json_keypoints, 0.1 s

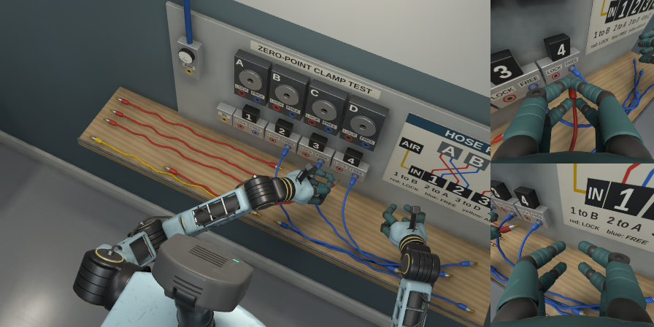R 588 -274 172, 77 35 -53, 41 -91 0, 17, tips 19 -17 131, 19 16 131, -19 17 131, -19 -17 131. L 595 -73 160, 71 -53 -47, -60 -80 0, 0, tips 19 2 131, 19 -6 133, -19 -6 132, -19 11 133. Base. Camera -239 -220 1559, 48 22 -85, 44 -90 2
{"right": {"points": [495.6, -315.9, 236.1, 580.7, -257.3, 172.4, 595.8, -290.9, 172.2], "thumb": [18.6, -16.6, 131.0], "index": [18.6, 16.4, 130.9], "middle": [-18.6, 16.9, 130.6], "ring": [-18.6, -16.7, 131.1]}, "left": {"points": [510.1, -9.5, 216.1, 589.3, -81.0, 160.2, 601.2, -65.0, 160.2], "thumb": [18.6, 2.2, 130.6], "index": [18.6, -6.4, 132.5], "middle": [-18.6, -5.5, 132.1], "ring": [-18.6, 11.1, 133.1]}, "base": [0.0, 0.0, 0.000]}

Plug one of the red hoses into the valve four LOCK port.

{"right": {"points": [495.6, -315.6, 236.2, 580.7, -256.9, 172.5, 595.8, -290.5, 172.4], "index": [18.6, 16.6, 130.9], "middle": [-18.6, 17.3, 130.8], "ring": [-18.6, -17.4, 131.6]}, "left": {"points": [502.4, -33.8, 209.5, 595.1, -86.5, 153.4, 603.3, -68.3, 153.5], "thumb": [18.6, -29.3, 106.6], "index": [18.6, 39.7, 88.5], "middle": [-18.6, 38.8, 89.5], "ring": [-18.6, -37.7, 89.4]}, "base": [0.0, -0.1, 0.000]}
